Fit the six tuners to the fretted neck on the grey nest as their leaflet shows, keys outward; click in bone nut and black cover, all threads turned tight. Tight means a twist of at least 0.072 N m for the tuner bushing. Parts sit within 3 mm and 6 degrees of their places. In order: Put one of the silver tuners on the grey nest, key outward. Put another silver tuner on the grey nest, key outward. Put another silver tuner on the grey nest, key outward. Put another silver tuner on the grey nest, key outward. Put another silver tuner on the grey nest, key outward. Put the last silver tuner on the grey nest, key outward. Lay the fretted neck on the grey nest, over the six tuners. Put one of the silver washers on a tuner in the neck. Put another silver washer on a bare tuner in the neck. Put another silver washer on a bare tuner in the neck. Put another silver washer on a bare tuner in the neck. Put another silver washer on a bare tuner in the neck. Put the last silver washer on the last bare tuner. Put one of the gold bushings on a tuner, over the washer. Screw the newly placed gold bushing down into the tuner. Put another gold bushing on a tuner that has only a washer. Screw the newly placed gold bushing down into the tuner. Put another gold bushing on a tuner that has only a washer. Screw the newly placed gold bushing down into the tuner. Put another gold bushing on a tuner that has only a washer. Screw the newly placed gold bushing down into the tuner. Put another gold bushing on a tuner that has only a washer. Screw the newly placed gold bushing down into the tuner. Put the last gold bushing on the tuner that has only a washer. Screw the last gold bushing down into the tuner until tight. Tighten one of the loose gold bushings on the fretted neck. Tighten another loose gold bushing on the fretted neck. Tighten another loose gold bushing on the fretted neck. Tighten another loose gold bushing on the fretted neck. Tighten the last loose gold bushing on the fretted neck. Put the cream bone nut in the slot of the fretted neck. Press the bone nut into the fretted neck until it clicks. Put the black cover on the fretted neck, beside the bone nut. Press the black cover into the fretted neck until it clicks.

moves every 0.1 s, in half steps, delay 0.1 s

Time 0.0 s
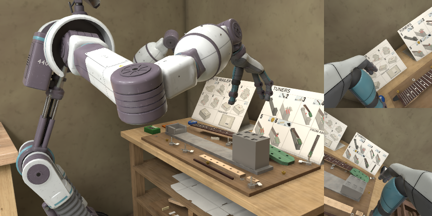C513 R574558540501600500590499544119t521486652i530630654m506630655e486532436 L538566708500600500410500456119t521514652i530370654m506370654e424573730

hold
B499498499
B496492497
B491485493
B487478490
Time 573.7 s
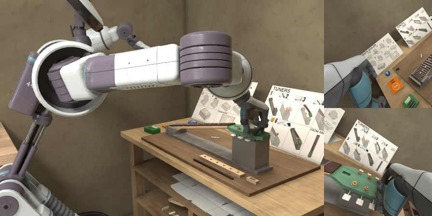C513 R585597556506600504593493536000t520543634i527571636m509555580e525515437 L478553721500600500407500464042t522484647i521399648m509445593e343529716

R496500504498538500500
R498500504498536500500t508517491m500501499e524490542
R498500504498526500500
R498500504498512500500t507514493i502488493
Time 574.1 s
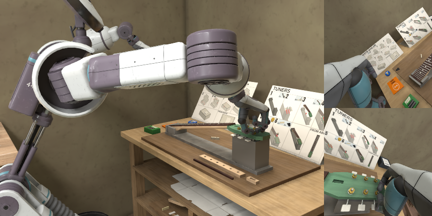C513 R585597556507600502599493509000t520544634i527570635m509556579e529514444 L478552720500600500407500464042t522484647i521399648m509445593e343529716

R497500506498506500500t503506497i501495497
Rt500499500i501500500m500499501
R497500506500502500500i500501500
R497500506500502500500t500498500
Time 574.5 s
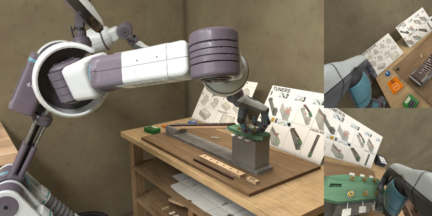C513 R585597556507600500600493502000t520544633i527570636m509556579e530513446 L478552720500600500407500464042t522484647i521399648m509445593e343529716

R498500502498504500500i500501500
Rt500497500i500503500
Rt501496500i499506499m500500503
Rt503497500m500499507
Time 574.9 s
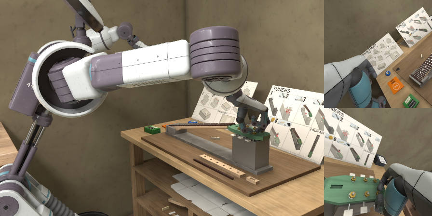C513 R585597556508600500600492500002t520542633i527572636m509555579e531513447 L478553721500600500407500464042t522484647i521399648m509445593e343529716

Rt503499500i499503500m500499509
Rt503500500m500500507
Rt502501500m500500506
hold
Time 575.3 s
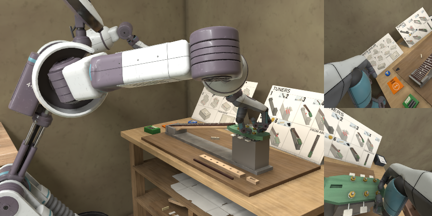C513 R585597556508600500600492500006t523539633i526577635m509554589e531513447 L478552721500600500407500464042t522484647i521399648m509445593e343529716

R500494502500498500500
R500480504500492500500
R497474508500476500500e486488481
R491484515502452502500e477494466
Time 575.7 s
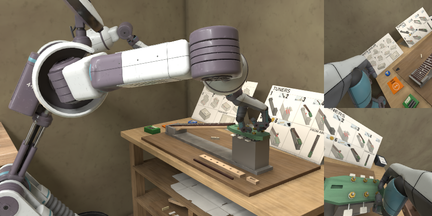C513 R585595557508600500600492503006t524540633i526577635m509554592e530513446 L478553721500600500407500464042t522484647i521399648m509445593e343529716

R488496521502434502500m500500501e474506457
R488500525502422502500e474508457
R488502525502420502500e479504468
R490502523504428500500e486500481
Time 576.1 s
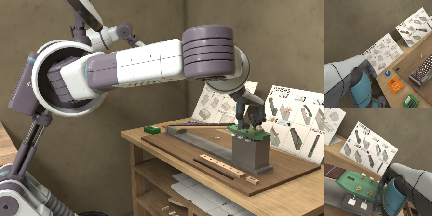C513 R582593561506600502589494545006t524540633i526577635m509554593e526512440 L478552721500600500407500464042t522484647i521399648m509445593e342529716

R492506519504444500500
R495518512504468500500
R498524504502486502500
R498518500
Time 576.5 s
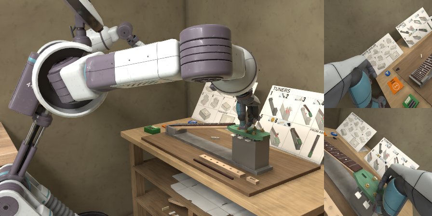C513 R580594565505600505564493576006t524540633i526577635m509554593e524512438 L478552721500600500407500464042t522484647i521399648m509445593e343529716

Rt500502500i500497500
Rt500505500i500495500
R500500500500502500500i501495500
R500500500500504500500t500504500i501495500
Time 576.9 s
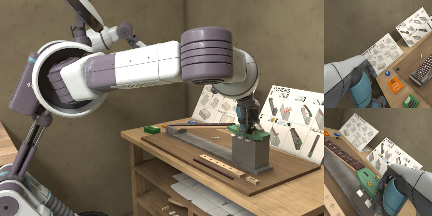C513 R580597565504600506563493578002t524542633i527575636m509554593e525513438 L478552721500600500407500464042t522484647i521399648m509445593e343529716

R500500500500504500500t500498500i501495500
R500502500500504500500i500495500
R500502500t501504498i501496498m500500499
R498502500500504500500t502511495i502492494m500500496
